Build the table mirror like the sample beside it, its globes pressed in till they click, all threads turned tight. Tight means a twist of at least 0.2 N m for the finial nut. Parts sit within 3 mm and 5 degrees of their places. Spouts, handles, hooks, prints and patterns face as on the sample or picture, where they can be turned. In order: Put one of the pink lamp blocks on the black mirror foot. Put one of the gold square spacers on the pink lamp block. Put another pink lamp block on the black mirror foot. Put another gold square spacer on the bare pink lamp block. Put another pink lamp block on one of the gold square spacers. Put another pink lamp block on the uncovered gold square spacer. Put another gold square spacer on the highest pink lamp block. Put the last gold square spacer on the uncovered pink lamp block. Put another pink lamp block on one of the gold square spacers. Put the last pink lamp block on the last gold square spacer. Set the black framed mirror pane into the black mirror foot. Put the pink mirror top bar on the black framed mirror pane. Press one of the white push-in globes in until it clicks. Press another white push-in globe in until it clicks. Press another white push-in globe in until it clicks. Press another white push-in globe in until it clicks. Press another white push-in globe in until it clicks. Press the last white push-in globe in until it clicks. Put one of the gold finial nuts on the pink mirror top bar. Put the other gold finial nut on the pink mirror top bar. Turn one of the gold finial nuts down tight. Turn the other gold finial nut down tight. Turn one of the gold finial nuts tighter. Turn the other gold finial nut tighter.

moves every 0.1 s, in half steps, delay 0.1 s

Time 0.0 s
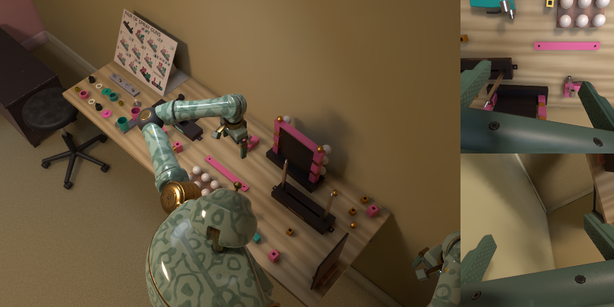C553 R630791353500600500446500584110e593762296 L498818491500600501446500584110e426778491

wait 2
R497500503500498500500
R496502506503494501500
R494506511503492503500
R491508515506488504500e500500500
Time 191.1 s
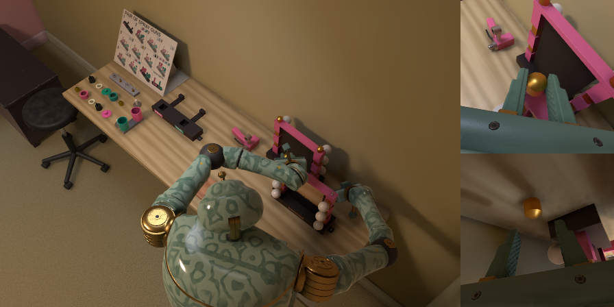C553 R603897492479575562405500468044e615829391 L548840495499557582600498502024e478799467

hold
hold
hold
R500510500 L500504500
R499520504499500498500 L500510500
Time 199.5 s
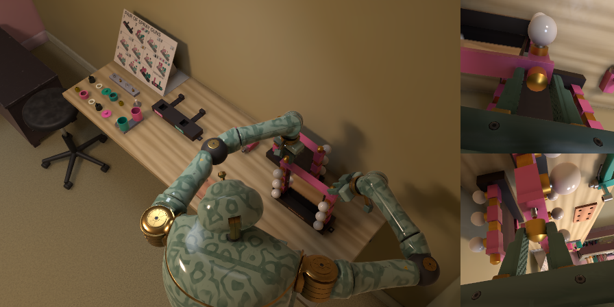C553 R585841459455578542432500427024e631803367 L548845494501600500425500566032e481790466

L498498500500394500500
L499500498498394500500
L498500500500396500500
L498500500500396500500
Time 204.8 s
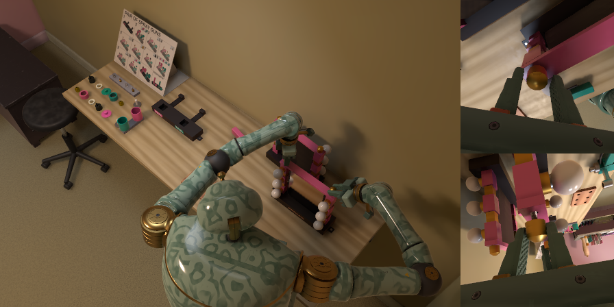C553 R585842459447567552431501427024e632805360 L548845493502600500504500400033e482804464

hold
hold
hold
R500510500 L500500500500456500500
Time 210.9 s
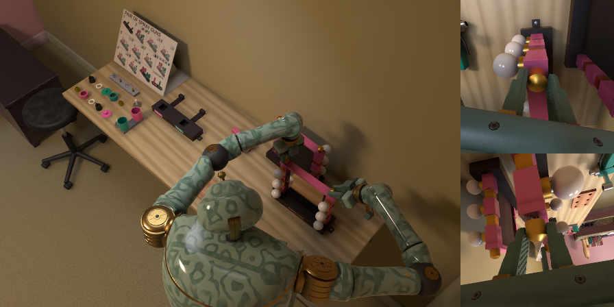C553 R585844459447568551431501427024e632805360 L548845493501600500591499540024e481799465

L500500500500614500500
L500500500500614500500
L500500500500616500500
L500500500500614500500
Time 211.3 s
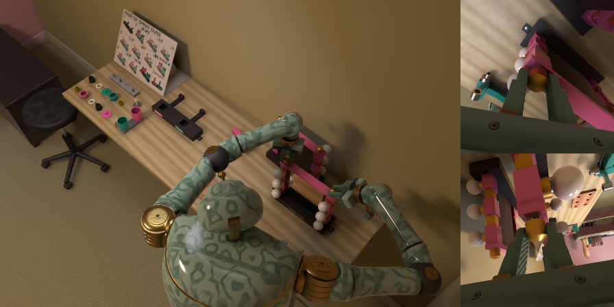C553 R585844459447568551431501427024e632805360 L548845493501600500592499460024e482801465

L500500500500614500500
L500500500500614500500
L500500500500606500510
L500500500500568500509
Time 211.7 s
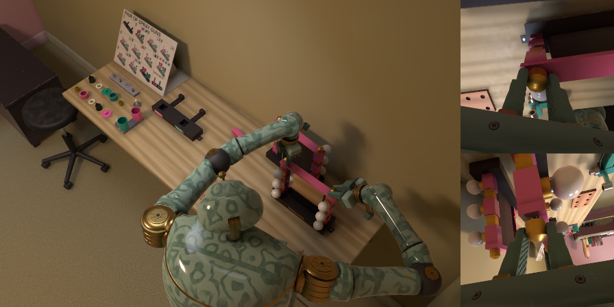C553 R585844459447568551431501427024e632805360 L548845494501600500533500406024e483803464

L500500502500526500500
hold
hold
hold
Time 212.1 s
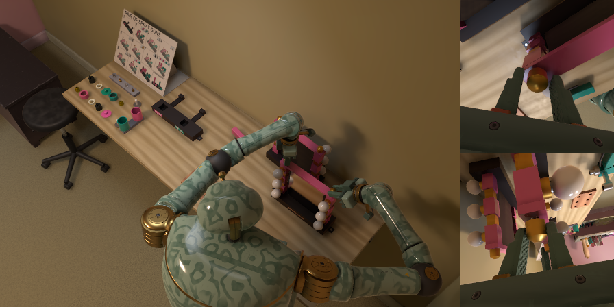C553 R585844459447568551431501427024e632805360 L548845494501600500503500400033e483804464

hold
hold
L498498500
hold
L498500501
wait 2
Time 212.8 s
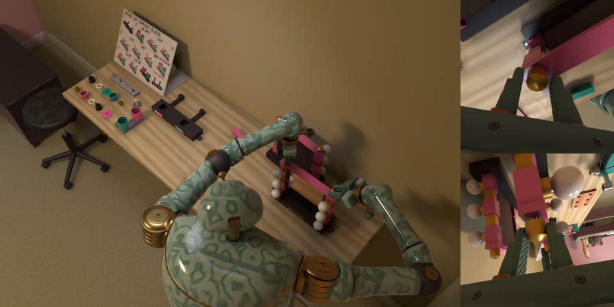C553 R585844459447568551431501427024e632805360 L548845494501600500503500400033e483804464

R498506501500500500513 L500500500500454500500
R498506501499500498500 L500500500500410500500
R499506504494500492500 L500500500500388500500e492484506
R500500500489500487500 L499498498500386500500
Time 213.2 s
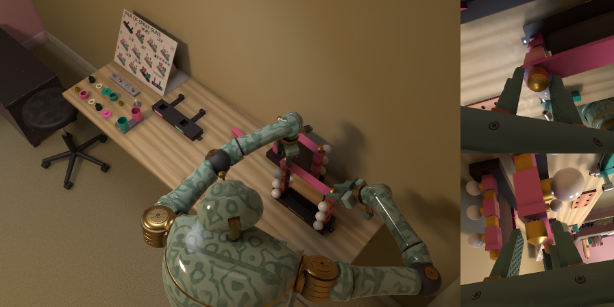C553 R585845459447568551431501427037e632805360 L548845494501600500534500406033e482804464

R499500498482500481500 L499498498500386500500
R499500498477500476500 L500498498500388498500
R500502498476500473500 L500500500500388498500
R500500498474500473500 L500500500498386500500
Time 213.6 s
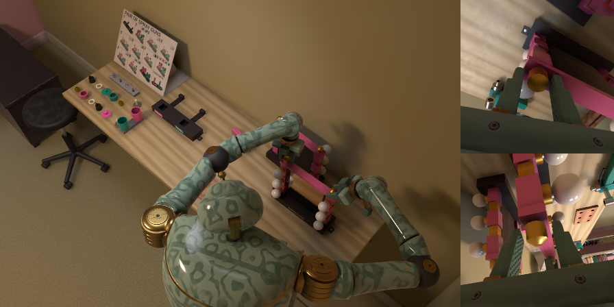C553 R585845459457580542432501427037e631804367 L548845493501600500592499461033e481801465

R500500498474500473500 L500498498498386500500
R503500497474500473500 L500498498500386500500
R503500497474500473500e486470558 L500498500500386500500
R501498496474500473500 L500498500500386500500
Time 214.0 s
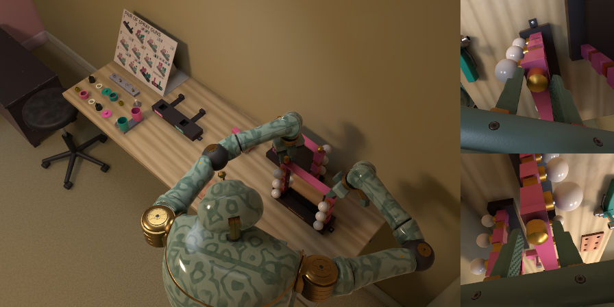C553 R586845458473593525432500427037e629801378 L548845493502600500591499541033e481799466

R501496496476500473500 L500500500500388500500
R501496496476500473500 L500500500500388500500
R502496499479500476500 L500498500500386500500e500480502
R502496499484500482500 L500498500500386500500
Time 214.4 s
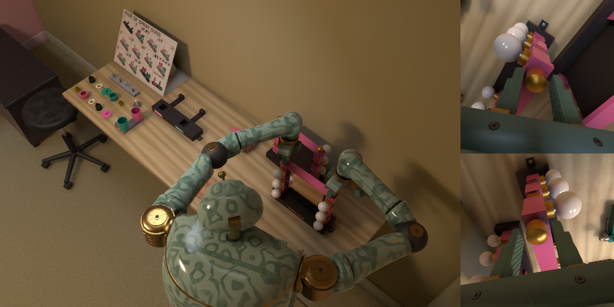C553 R586845458492599508432500427037e626794390 L549846494502600500533499595033e481796466

L498498500500386500500
R500498498497500497500 L499498498500386500500
L498498500500388500500
R498500500 L500500500500388498500
